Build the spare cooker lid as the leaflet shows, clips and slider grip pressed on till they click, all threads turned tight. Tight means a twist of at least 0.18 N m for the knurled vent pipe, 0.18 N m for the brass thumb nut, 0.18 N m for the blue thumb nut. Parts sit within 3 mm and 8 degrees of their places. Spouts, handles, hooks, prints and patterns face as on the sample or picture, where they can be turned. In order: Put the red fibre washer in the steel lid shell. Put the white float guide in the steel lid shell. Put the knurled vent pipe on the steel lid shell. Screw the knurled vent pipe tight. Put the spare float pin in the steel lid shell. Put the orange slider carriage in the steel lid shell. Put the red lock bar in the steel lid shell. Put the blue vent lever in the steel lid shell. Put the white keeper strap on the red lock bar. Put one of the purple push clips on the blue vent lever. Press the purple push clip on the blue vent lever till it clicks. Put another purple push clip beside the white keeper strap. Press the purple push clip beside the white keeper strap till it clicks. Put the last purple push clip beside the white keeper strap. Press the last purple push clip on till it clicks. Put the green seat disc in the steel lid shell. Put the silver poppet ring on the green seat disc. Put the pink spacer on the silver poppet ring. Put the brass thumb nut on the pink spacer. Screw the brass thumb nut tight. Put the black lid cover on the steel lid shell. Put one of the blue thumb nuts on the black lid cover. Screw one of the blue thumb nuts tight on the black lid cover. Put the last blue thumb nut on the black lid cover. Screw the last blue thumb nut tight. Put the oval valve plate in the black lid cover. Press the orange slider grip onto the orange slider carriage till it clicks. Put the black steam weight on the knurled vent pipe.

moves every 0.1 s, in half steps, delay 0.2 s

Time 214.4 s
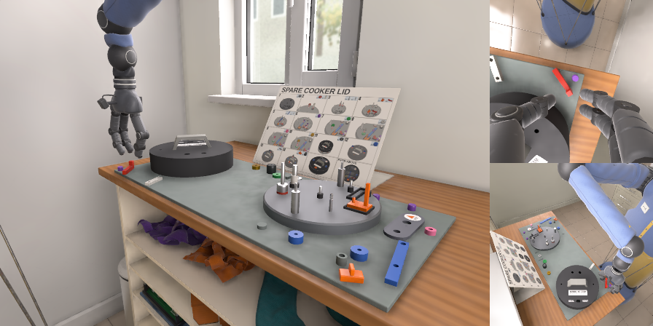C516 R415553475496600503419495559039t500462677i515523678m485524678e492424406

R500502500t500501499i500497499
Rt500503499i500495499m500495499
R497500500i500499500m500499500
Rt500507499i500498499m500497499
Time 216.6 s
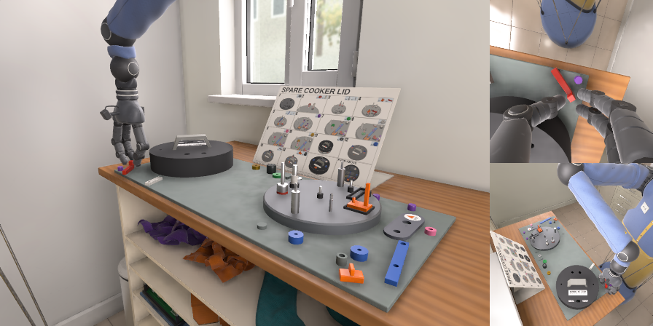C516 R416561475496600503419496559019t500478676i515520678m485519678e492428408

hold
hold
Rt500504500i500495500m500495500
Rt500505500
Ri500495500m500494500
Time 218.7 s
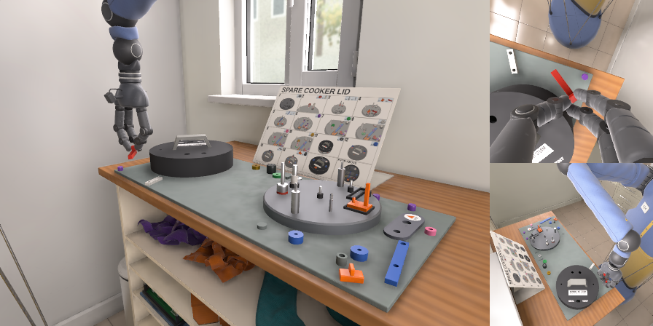C516 R422547471496600503412495548000t500488675i515513678m485503674e496418398

R615490441500446503500e542476394
R613490442499444501500
R611490442499444501500
R611490442499444501500
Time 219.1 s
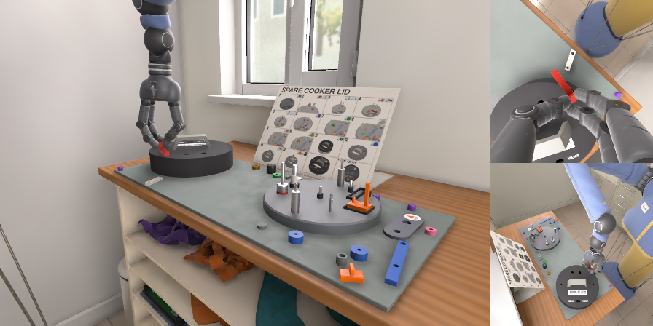C516 R447544458493600502401493509000t500488675i515513678m485503674e506411375

R613490442499444499500e513476421
R613490442499444499500e508472429
R612490444497444500500e505476438
R612490441497444500500e502476443
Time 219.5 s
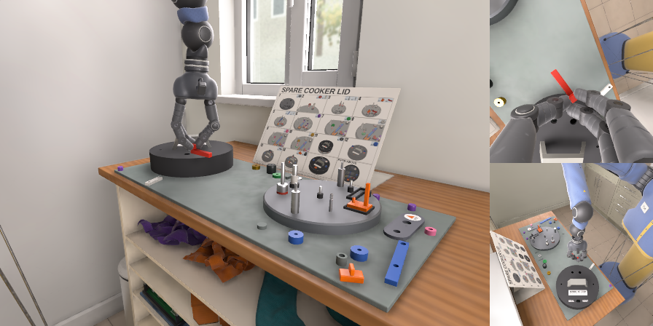C516 R472542445492600498406491468000t500488675i515513678m485503674e511406355

R612490441497446500500e497476450
R612488441497444500500e495476457
R612488444497444500500e507502455
R612488444497444500500e514518454
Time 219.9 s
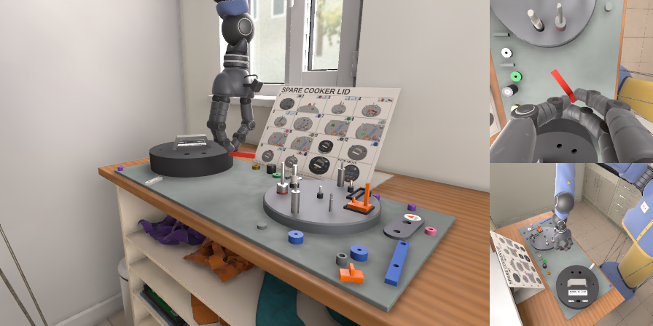C516 R497540432492599494427490433000t500488675i515513678m485503674e511401341

R611492442497444500500i500486494e518530452
R611490442497444497500e509516463
R611490442497444497500
R610490445497444497500e506512475
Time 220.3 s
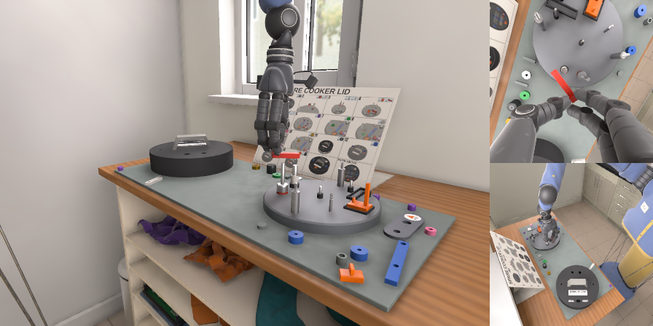C516 R522538418494599490461488409000t500488675i515513678m485503674e513402330

R606500446496446498500e512524478
R599516448496450498500e510524488
R573538464497460497500e517544489
R542556480499474496500e523560492
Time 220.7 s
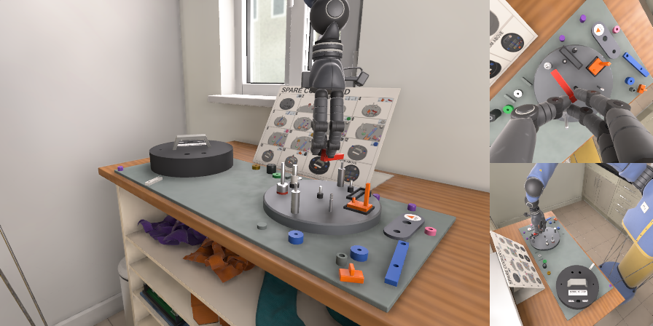C516 R546537405498599487501487401000t500488675i515513678m485503674e514404323

R516556491499486496500e520552501
R503540500e513534507
R496522504
R494510503
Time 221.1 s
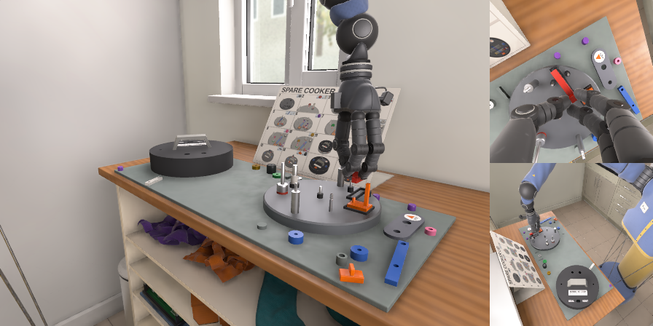C516 R558548399502599486522486403000t500488675i515513678m485503674e517413321

R496504501
R497502500
hold
hold
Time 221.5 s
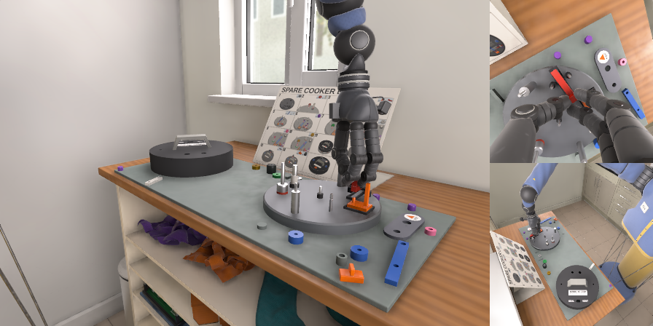C516 R558552399503599486522486403000t500488675i515513678m485503674e518415322

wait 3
R497496503
hold
R496496501
hold
hold
R497496503500502500500
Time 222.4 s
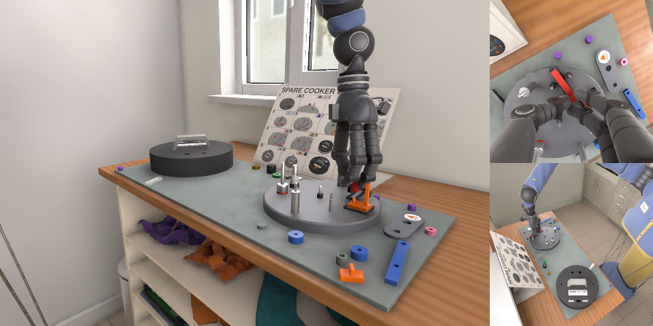C516 R558552399503599486522486403000t500488675i515513678m485503674e518415322

R496498504500508500500
R494500503500512500500
R496502501
R496502501
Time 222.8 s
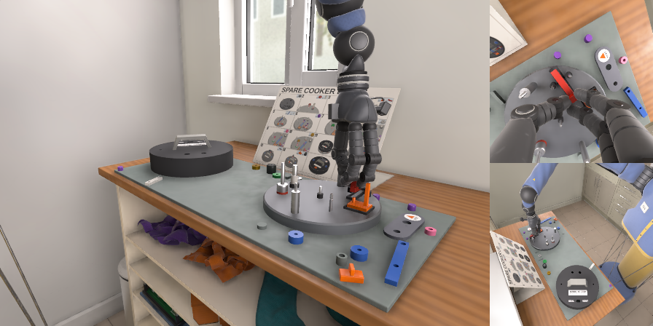C516 R557552400502599486518486403000t500488675i515513678m485503674e518416322

R496504501
R497504503
R500502503i500485494m500498500
R500502503
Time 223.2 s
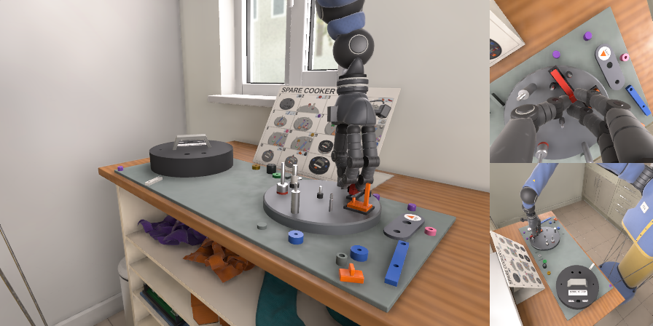C516 R557554400502599486516486402000t500488675i515513678m485503674e519417322

R499504501504500496500
R496504498507500493500e507524466
R494502497509500492500e508532456
R493504496509502495500
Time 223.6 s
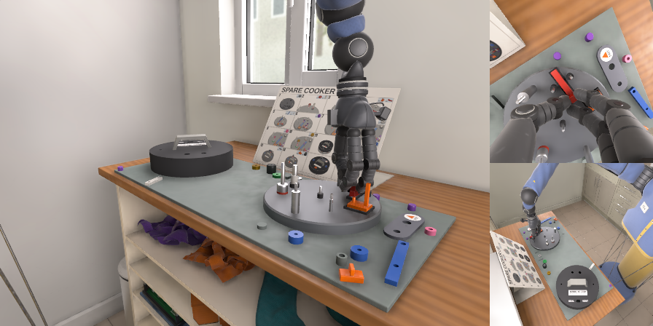C516 R557555400504599488516487402000t500488676i515513678m485502675e519418322

hold
R496496501501500499500e503510494
Re504514499
hold
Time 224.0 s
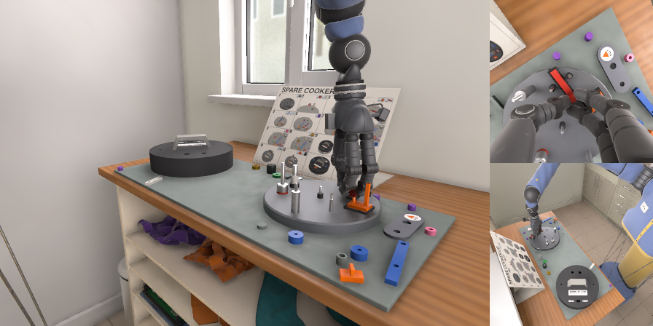C516 R557556400507599492515491401000t500488676i515513678m485502675e520422314

hold
R497498500
hold
R497498500
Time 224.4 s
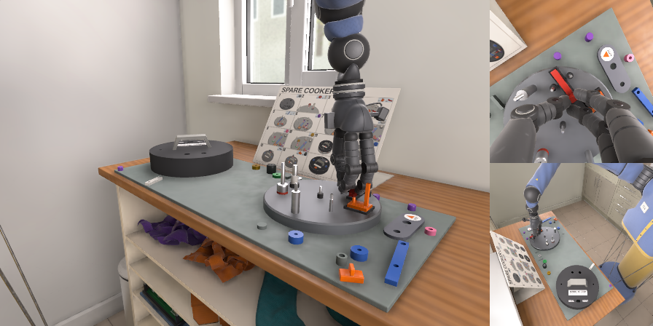C516 R557556400507599492515491402000t500488676i515513678m485502675e520422313

R499500499
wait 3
Rt500507497i500488495
Rt500502499i500496499m500499500
Rt500499500i500501500m500501500
Rt500498500i500502500m500503500
Rt500497500i500503500m500504500
Rt500497500i500503500m500504500
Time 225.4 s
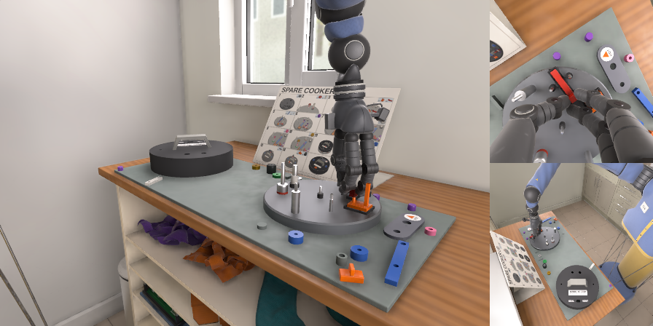C516 R557556400507599492515491402000t500487676i515514679m485502675e520423313

Rt500497500i500503500
Ri500501500
Rm500507502
R497494503t500499501m500508503
R499490501m500508503
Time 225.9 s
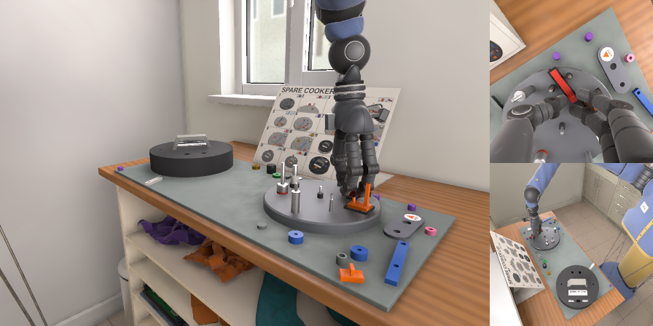C516 R557556400507599492515491402006t500483676i515517678m485506675e520423313

R497480500m500505502
R497468500
R496452501m500502500
R496440501
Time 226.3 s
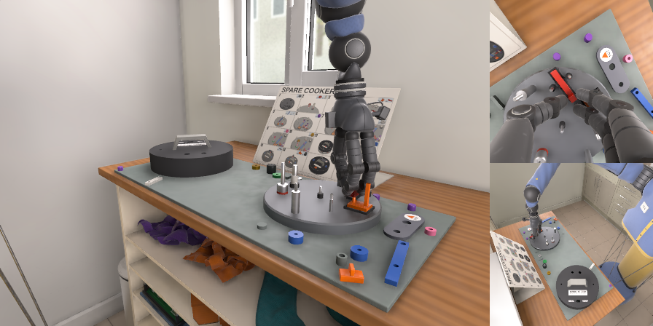C516 R557555400507599492515491402011t500482677i515517678m485515678e520422313

R497442500
R499452501e493478501
R499474501e496486507
R499490501
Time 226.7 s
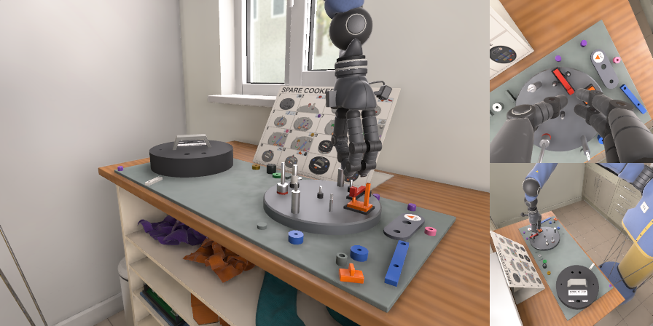C516 R557544400507599493515492402012t500482677i515517678m485516678e518416311

hold
hold
hold
hold
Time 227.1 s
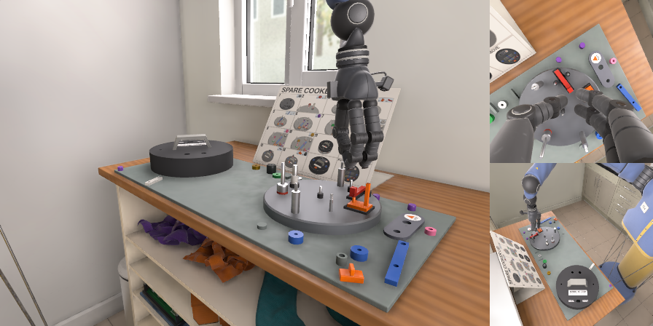C516 R557541400507599492515491402012t500482677i515517678m485516678e517414311

R496496501
R496494501
hold
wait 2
Rt500496501i500503501m500504501
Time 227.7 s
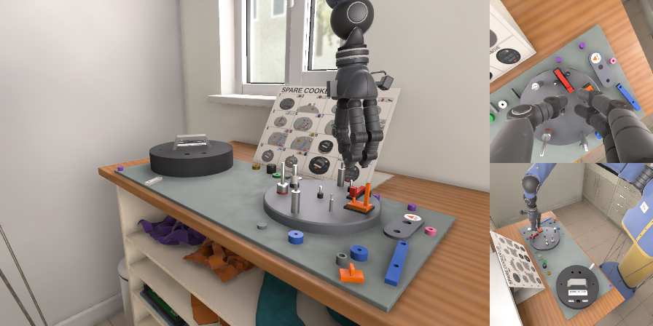C516 R557540400507599492515491402012t500482677i515517678m485516678e517414311

Rt500479506i500521505m500521506
Rt500457507i500542505m500545506
Rt500439501i500561501m500564500
Rt500447495i500550496
Rt500468494i500535494m500535493
Rt500483495i500517495
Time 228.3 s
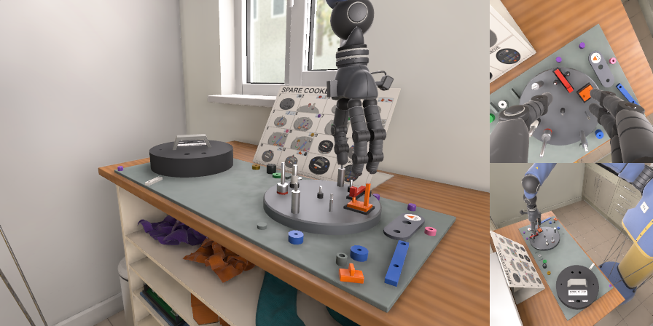C516 R557540400507599492515491402089t500443684i515554685m485556685e517414311

Rt500492497
hold
R497494497500504500500t500508500i500493500m500492500
R497490489500510500500t500512500i500489500m500488500
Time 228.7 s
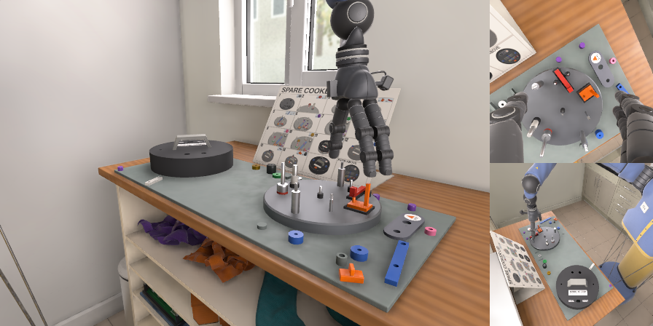C516 R557540400507599492515491402152t500408677i515589679m485590678e517414311

R496492476500526500500t500512500i500489500m500489500
R497502462500544500500t500509499i500490499m500490499
R498510455501558501500t500507499i500490499m500489499
R500514450501564501500t500506500i500490500m500489500
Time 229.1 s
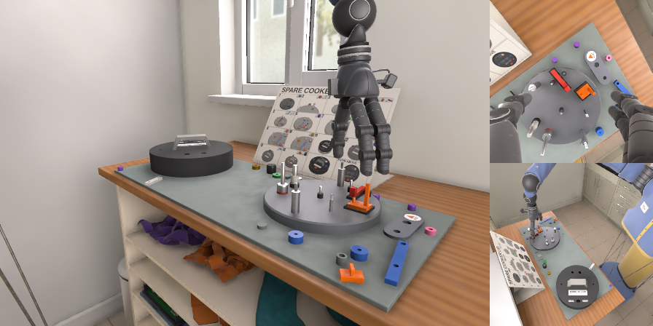C516 R557540397506599492505491401138t500419677i515579679m485579679e517414308

R499516449501566501500t500506500i500489500m500488500
R497518450501564501500t500507500i500488500m500487500e503530459
R498516452501562501500t500508500i500489500m500488500e500526459
R498514455501560501500t500508500i500488500m500488500
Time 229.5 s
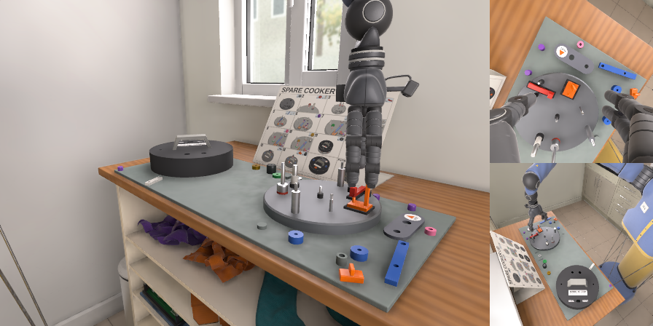C516 R557543386501600491460492409118t500427677i515567678m485567678e518420299

R498516455501560501500t500508500i500488500m500488500
R498516455501558501500t500509500i500488498m500488495
R498514455501556499500t500509500i500488492m500488490
R498514458501556499500t500510500i500488486m500487483e493524455
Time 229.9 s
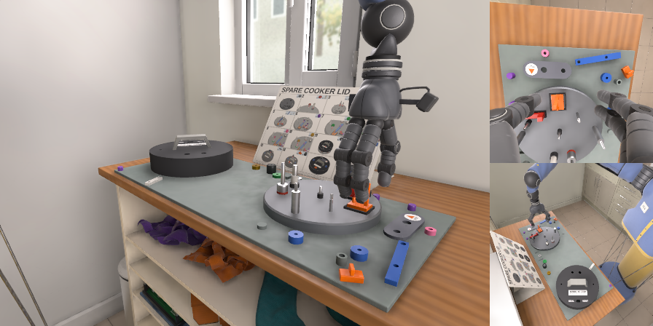C516 R557547376496600493423493436094t500436677i515553678m485552678e517426289

R497514459503556500500t500509500i500488485m500489487
R497514459503554500500t500511495i500489489m500489491
R498514458500554500500t500512489i500490494m500490497
R500512459500552500500t500512485i500491498m500489499
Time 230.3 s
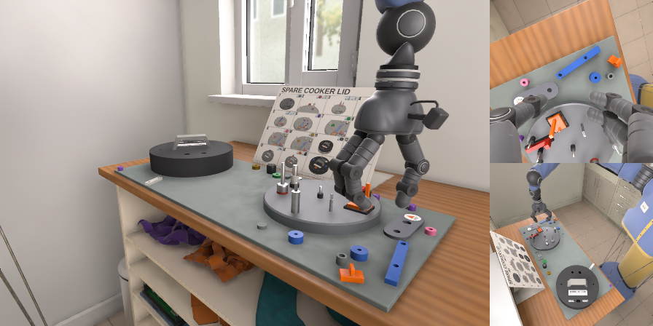C516 R557551366494600497404494474066t500447677i515537665m485535663e515431277

R498514460501552499500t500512486i500494500m500495500
R497514462501552499500t500510491i500495500m500495500e484520454
R497512465501548499500t500508496i500495500
R497510467501544499500t500506499
